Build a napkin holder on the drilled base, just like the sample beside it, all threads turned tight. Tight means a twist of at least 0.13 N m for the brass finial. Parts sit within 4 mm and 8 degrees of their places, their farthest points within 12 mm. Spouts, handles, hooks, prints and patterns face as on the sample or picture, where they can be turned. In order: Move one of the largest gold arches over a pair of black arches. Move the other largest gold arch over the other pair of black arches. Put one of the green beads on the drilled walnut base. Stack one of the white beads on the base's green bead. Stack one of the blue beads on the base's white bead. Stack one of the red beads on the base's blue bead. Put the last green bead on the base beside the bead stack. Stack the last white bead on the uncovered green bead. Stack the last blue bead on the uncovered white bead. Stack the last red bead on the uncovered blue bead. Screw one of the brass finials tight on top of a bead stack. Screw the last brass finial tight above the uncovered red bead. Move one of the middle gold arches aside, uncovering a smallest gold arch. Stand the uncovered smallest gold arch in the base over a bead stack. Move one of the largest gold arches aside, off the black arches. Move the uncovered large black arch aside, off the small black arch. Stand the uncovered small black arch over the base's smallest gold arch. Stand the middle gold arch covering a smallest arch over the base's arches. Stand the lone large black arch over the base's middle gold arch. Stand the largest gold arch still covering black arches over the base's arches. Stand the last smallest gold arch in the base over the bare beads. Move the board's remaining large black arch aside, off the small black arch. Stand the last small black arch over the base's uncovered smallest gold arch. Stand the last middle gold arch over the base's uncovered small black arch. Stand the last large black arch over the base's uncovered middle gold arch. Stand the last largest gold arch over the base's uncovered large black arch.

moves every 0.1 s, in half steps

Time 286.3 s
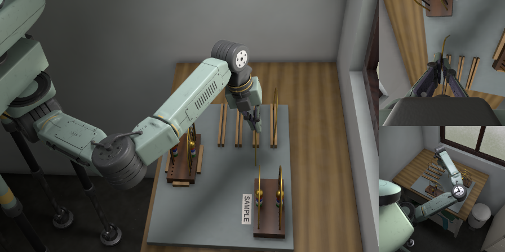C547 R521741470524597497404524511002e442697410

R465434500
R449426498
R439422499
R429426497
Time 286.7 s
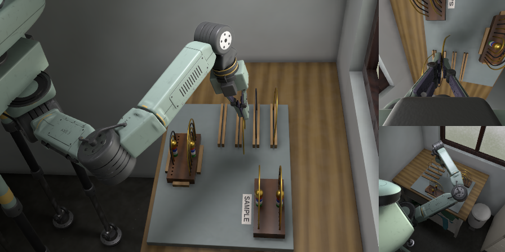C547 R511726470525597497404525511002e436689408

R423432498
R417438498e461476480
R413444498
R411454497
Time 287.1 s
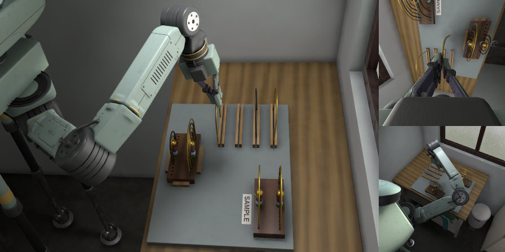C547 R495714470525597497404525511002e427683403

R409464499
R412486502
R422512503
R434544506
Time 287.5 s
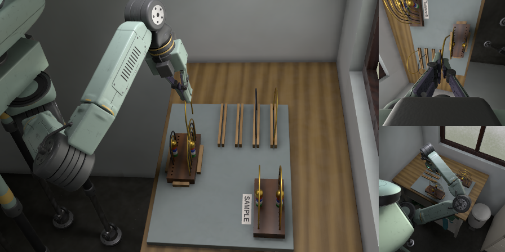C547 R474709470525597497404525511002e418681398

R446572506
R460588507
R472594507
R480584506
